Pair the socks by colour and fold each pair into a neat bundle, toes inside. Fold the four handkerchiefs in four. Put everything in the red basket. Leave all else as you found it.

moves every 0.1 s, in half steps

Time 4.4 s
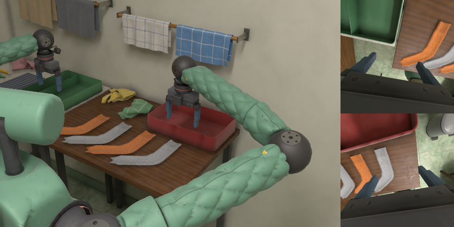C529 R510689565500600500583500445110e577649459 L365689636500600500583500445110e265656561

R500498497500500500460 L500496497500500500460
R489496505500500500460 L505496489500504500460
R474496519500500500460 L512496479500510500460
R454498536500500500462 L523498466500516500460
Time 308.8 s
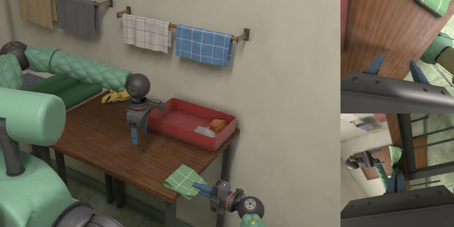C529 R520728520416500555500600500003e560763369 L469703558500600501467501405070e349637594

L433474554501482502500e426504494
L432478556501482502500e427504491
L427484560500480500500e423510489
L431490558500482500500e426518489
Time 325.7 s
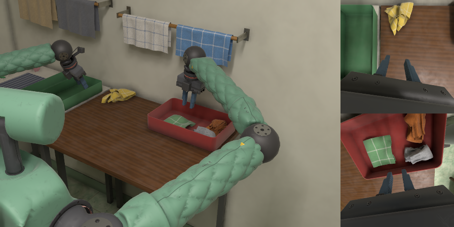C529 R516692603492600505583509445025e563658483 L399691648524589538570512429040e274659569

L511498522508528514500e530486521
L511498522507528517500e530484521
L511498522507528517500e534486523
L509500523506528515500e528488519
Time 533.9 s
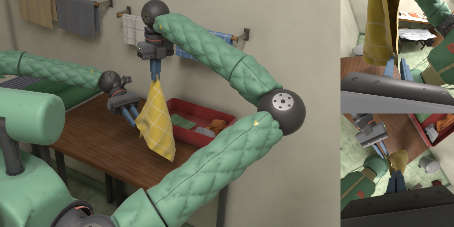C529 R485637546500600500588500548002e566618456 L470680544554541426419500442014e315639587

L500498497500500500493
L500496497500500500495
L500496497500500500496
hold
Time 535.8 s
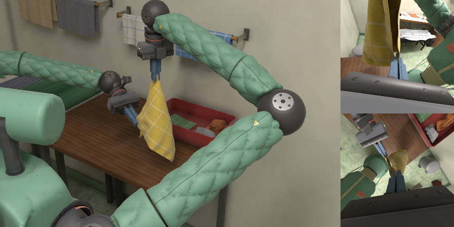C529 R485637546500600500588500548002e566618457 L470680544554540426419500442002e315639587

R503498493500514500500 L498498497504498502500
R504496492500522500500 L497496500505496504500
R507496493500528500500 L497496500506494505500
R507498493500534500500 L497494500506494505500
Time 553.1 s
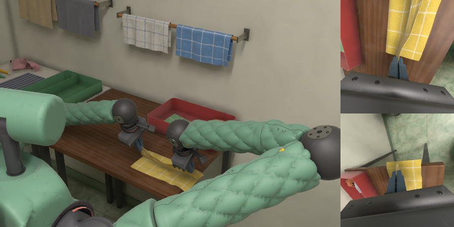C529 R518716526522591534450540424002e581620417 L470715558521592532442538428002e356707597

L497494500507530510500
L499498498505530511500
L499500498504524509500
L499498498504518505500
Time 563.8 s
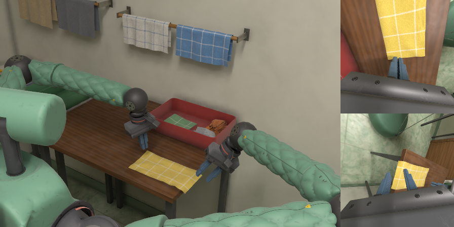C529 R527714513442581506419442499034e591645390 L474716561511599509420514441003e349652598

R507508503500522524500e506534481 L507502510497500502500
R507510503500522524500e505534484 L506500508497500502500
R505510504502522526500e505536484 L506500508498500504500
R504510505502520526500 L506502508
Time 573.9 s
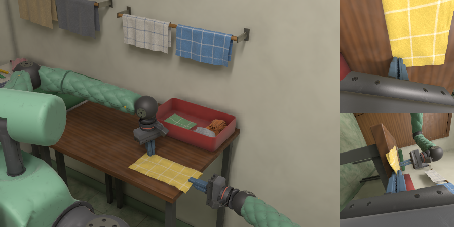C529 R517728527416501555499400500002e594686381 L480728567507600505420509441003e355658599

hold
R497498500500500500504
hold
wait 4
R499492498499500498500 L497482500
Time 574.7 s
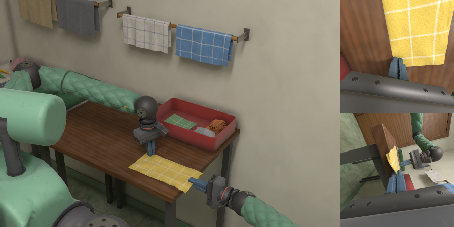C529 R517728527416501555499400500002e594686381 L480728567507600505420509441002e355658599

R500486497 L497464500
R502478496496500495500 L494446502
R500474497494500492500 L490442503
R497466500491500484500 L483440507
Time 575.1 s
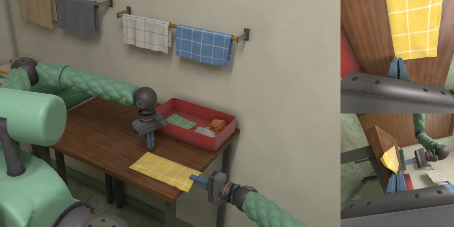C529 R517724527416506555495400503002e594683380 L479718568507600505420509441003e353655598

R491462501486500478500 L475444513498500501500
R491454504484500475500 L464450519
R489450505484500475500 L458452523498500504500e466484495
R487450507482500476500 L453458524e461486494
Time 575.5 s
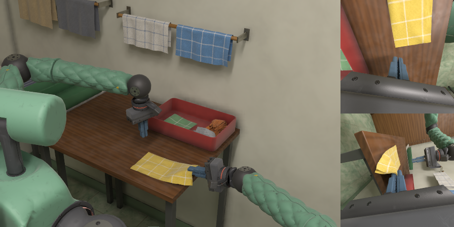C529 R516715528419526553478403513002e594670380 L472708572505600504420507441003e346651597

R487448507482500476500e495406531 L452460525e458490493
R485450506483500473500 L452462525498500501500
R483452507483500473500 L455466523
R484454509484498475500e487416539 L458470523498500501500
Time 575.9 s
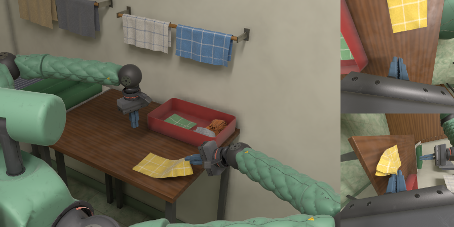C529 R513706529426546549461411525002e592650385 L462701577505600503420506441003e336649595

R484456509484498475500e486430542 L458470520498500504500
R480458510484498475500e486436545 L460470519
R477458512484498475500e483434552 L460470519
R475460513484498475500e477426556 L458474520498500501500
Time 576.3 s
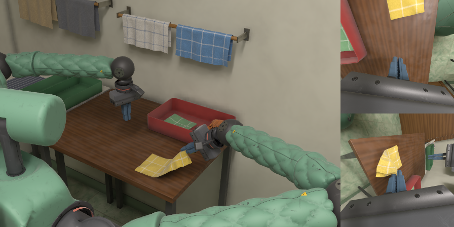C529 R510697531435564541446423534002e588636392 L454695582503600502420504441003e328648593

R473458514483500473500e475426558 L458474520
R473460514483500473500e475434558 L460476519500500503500
R475460516484498475500 L461476518500500503500
R476462515484498475500 L463480517498500504500
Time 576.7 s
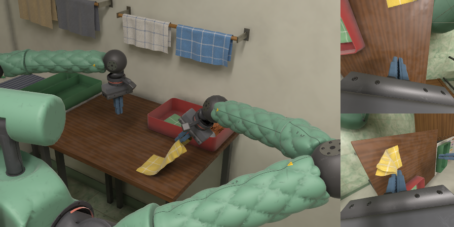C529 R505690535448579532433439541002e582620402 L446691586502600501420502441003e321647591

R475464513484498475500 L465484516
R477464512487496475500 L467488516
R478464511488492477500 L469488515
R478462511492486479500 L471490514498500501500
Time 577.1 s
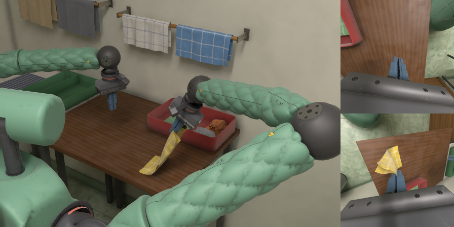C529 R500683538462590523422456544002e573604412 L440689589501600500419501441003e315648590

R478464511494480482500 L471492514
R478462514497476482500 L472494516e481504494
R478464514497476482500 L472492513
R479462515496476481500 L472490513
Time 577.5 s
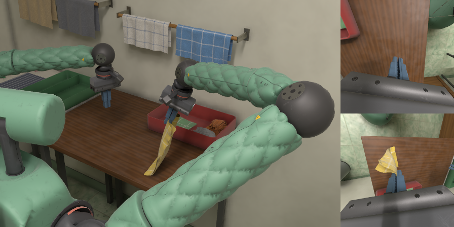C529 R495676541471595514411468531002e566597420 L434688593500600499419500441003e309649588

R479464512495476484500e464472553 L474492512
R481464514495476484500 L475492513
R481466514497476482500 L475494510
R483468515497476482500 L477494509
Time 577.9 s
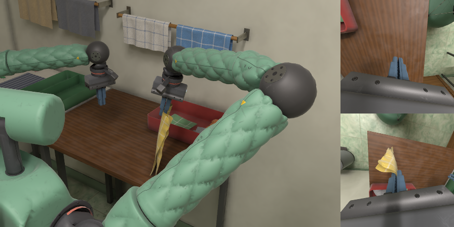C529 R491669545481598507403480515002e558590428 L428687596500600499419500441003e304650586

R487470512496476481500 L480494510
R489472513496476481500 L481494508
R491474511497478482500 L485496506
R493476510495478484500 L486496505
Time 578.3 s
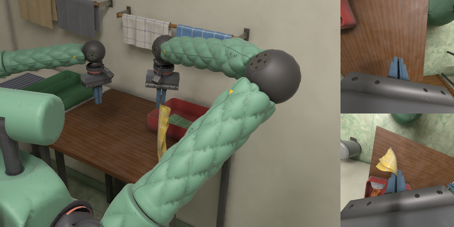C529 R489664548493600502400493499002e552586435 L424687598500600499419500441003e301652585

R497480507495478484500 L491496504
R500488503497484490500
L499496498
hold
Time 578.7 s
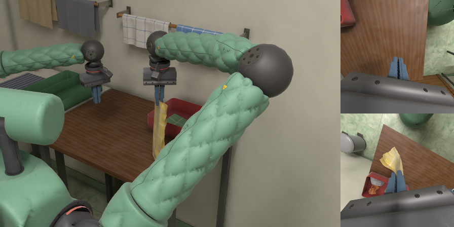C529 R488662549499600500400499490002e548584439 L423687599500600499419500441003e300652584

R500496497
hold
hold
hold
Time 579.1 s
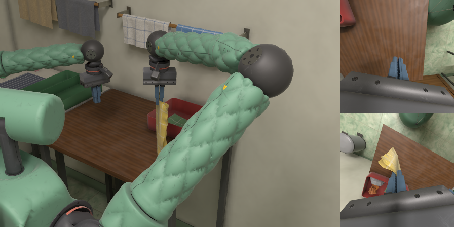C529 R488662549499600500400499490002e548584439 L423687599500600499419500441003e300652584

L502496496
hold
hold
hold
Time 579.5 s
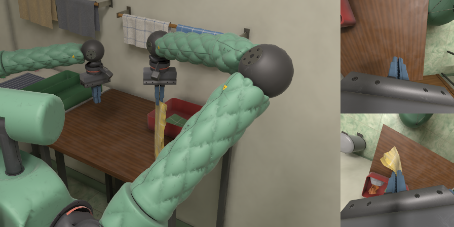C529 R488662549499600500400499490002e548584439 L423687599500600499419500441003e300652584

hold
hold
R500494500500490497500 L499498498
R500490503499478496500e495506521 L497498500
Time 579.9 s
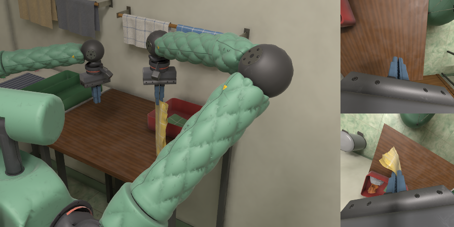C529 R488661549500600500401500486002e548584439 L423687599500600499419500441003e300652584

R501488504500472497500e499510523 L496496501
R499486506499470498500 L494496499
R501486504500470500500 L494496499
R499488506500470500500
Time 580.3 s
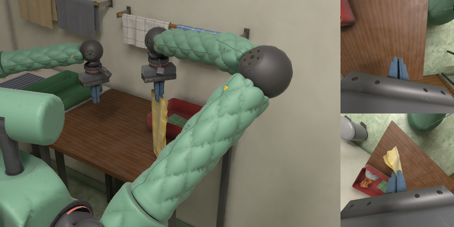C529 R488659551501600500406501465002e549585441 L422687599500600499419500441003e299652584

R502488506500470500500 L497496500
R502488506500470500500 L497496500
R502488506500470500500 L496496501
R500490507500472500500e504516522 L496496501
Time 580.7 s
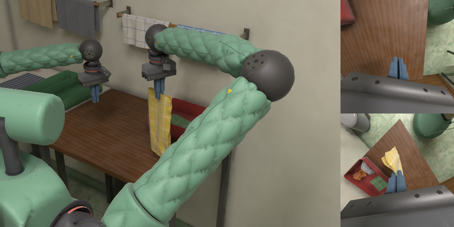C529 R488657553501600500416501446002e551589443 L421687600500600499419500441003e298653584

R501490509500470500500e502516523
R503488508500470500500e505518524 L497496500
R503490508500470500500e508520524 L497496500
R503490508500470500500
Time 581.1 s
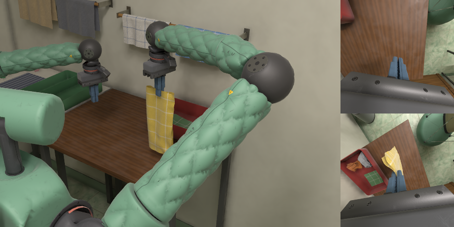C529 R489656555501600500430501429002e552591446 L421686600500600499419500441003e298653583

R503490508500470500500 L499498498
R503490508500470500500 L497498500
R503490508500472500500
R504492509500472500500 L498496497
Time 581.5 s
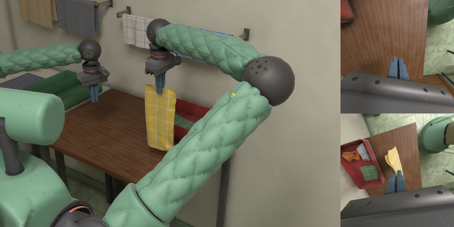C529 R489654558501600500446501416002e553594448 L420687601500600499419500441003e297653583

R506492508500470500500e505518524 L498496497
R506492508500470500500e502518523 L499496498
R506490508500470500500e502518523 L499496498
R507494510500470500500e503522525 L499496498
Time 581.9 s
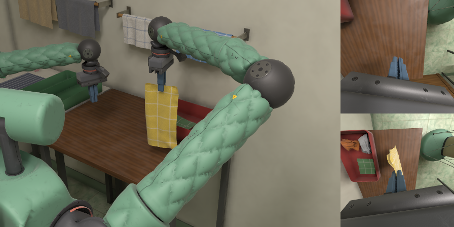C529 R490653560501600500466500406002e554597450 L420687601500600499419500441003e297653583

R507492510500470500500e503520525 L499496498
R507492510500470500500 L499496498
R505492511500470500500 L499496498
R507496510500470500500 L499496498
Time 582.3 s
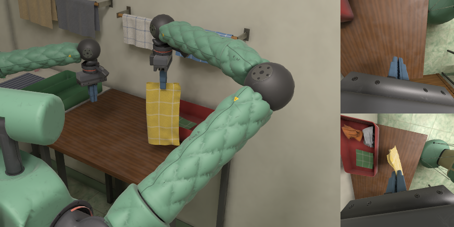C529 R492652563501600500486500401002e555600453 L419686601500600499419500441003e296653583

R507496510500470500500
R507494510500470500500
R507494510500470500500e500518524
R508494511500470500500e499518523
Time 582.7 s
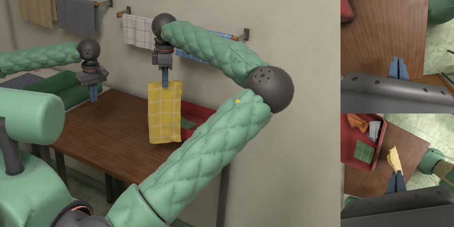C529 R493652566501600500508500400002e557603456 L419687601500600499419500441003e296653583

R508494511500472500500e500520524 L499496498
R510498510500472500500e500522524
R507498507500476500500
R506498505500482500500
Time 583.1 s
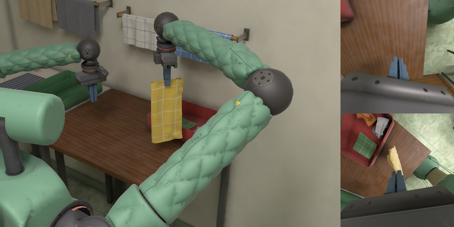C529 R495652568501600500527500404002e557605458 L419687602500600499419500441003e296653583

hold
hold
hold
hold
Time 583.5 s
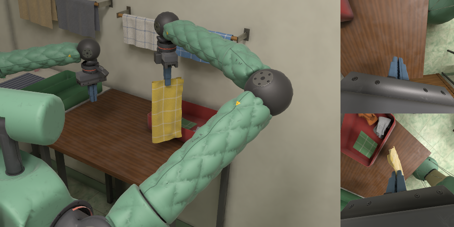C529 R495652569501600500529500404002e557606459 L419686601500600499419500441003e296653583

hold
L500498497
hold
R504496495
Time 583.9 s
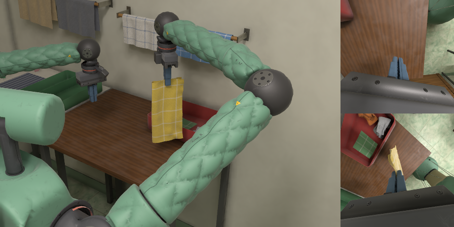C529 R495652569501600500528500404002e557606459 L419687602500600499419500441003e296653583

hold
hold
hold
hold
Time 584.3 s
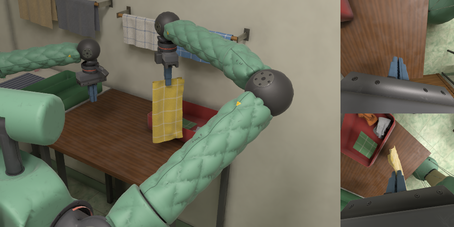C529 R495651568501600500528500404002e557606458 L419687601500600499419500441003e296653583

hold
hold
hold
hold
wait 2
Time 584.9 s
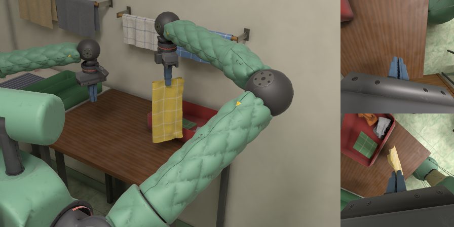C529 R495651568501600500528500404002e557606458 L419687602500600499419500441003e296653583

R505494506500492500500
R510492517500484500500
R515488531500476500500
R518488542500470500500
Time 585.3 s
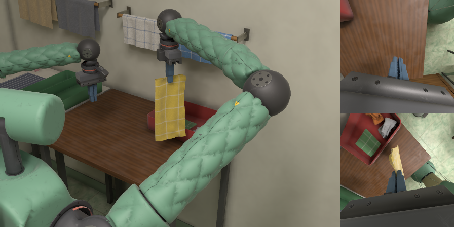C529 R498650573501600500541499409002e557608461 L419687602500600499419500441003e296653583

R520488545500468500500e482520547
R521488546500468500500e481518546
R523486545500466500500
R523490545500466500500
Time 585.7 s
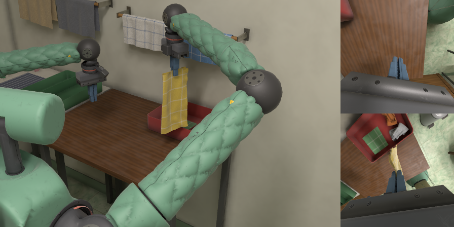C529 R502648584501600499561499421002e554610468 L419687602500600499419500441003e296653583

R524494547502470499500
R525496548502474499500
R526498550500478500500
R529498551500482500500
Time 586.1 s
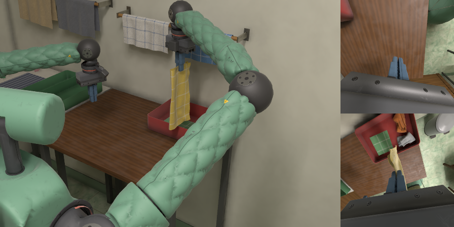C529 R507648595501600499574499433002e550614476 L419687602500600499419500441003e296653583

R529500553502484499500e466520552
R529500553502484499500e463518551
R527498547502484499500
R526502543500486500500
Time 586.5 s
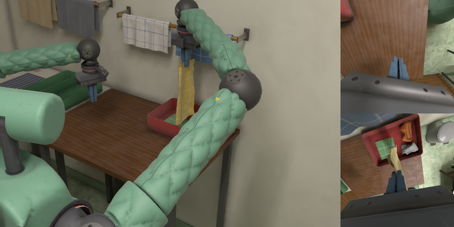C529 R513648606501600500581499442002e545617484 L419687602500600499419500441003e296653583

R523510538499490498500
R520520535499494496500
R517534530498496494500
R516546525498498494500
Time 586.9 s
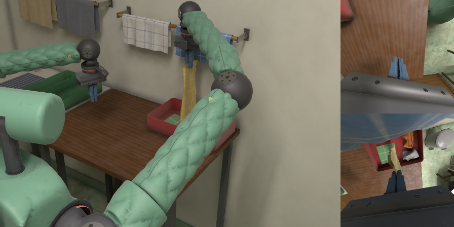C529 R516653613503600498584496445002e540620490 L419687602500600499419500441003e296653583

R510554517495500494500
R504552512496500491500
R500542507496500491500
R498530504
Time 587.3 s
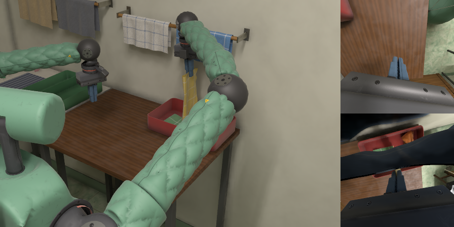C529 R518664616509599495583490446002e538625495 L419687602500600499419500441003e296653583

R497514500498500497500
hold
R499496496500500500500
hold
